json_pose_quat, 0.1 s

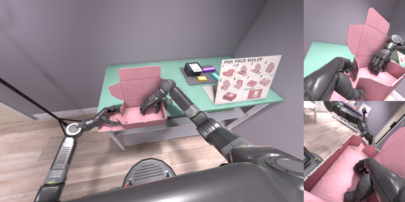R 429 -67 817, -14 2 -99, 2 100 2, 72, tips 17 2 124, 21 89 126, 6 89 124, -12 91 121, -28 92 108. L 425 134 840, -3 -85 -52, -95 20 -26, 66, tips 15 -6 124, 21 -87 125, 4 -87 126, -12 -87 122, -27 -90 109. Base. Head -10 50. Camera 78 -12 1390, 61 -11 -78, -17 -98 1
{"right": {"position": [0.429, -0.067, 0.817], "rotation": [0.069, -0.011, -0.997, -0.009], "gripper": 0.072, "thumb": [0.017, 0.002, 0.124], "index": [0.021, 0.089, 0.126], "middle": [0.006, 0.089, 0.124], "ring": [-0.012, 0.091, 0.121], "little": [-0.028, 0.092, 0.108]}, "left": {"position": [0.425, 0.134, 0.840], "rotation": [0.294, 0.501, -0.715, 0.389], "gripper": 0.066, "thumb": [0.015, -0.006, 0.124], "index": [0.021, -0.087, 0.125], "middle": [0.004, -0.087, 0.126], "ring": [-0.012, -0.087, 0.122], "little": [-0.027, -0.090, 0.109]}, "base": [0.000, 0.000, 0.000], "head": [-0.174, 0.874]}

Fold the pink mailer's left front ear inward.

{"right": {"position": [0.427, -0.069, 0.803], "rotation": [0.078, -0.012, -0.997, -0.005], "gripper": 0.069, "thumb": [0.015, 0.006, 0.124], "middle": [0.004, 0.089, 0.126]}, "left": {"position": [0.427, 0.131, 0.840], "rotation": [0.292, 0.502, -0.715, 0.389], "thumb": [0.015, -0.006, 0.125], "index": [0.021, -0.088, 0.125]}}
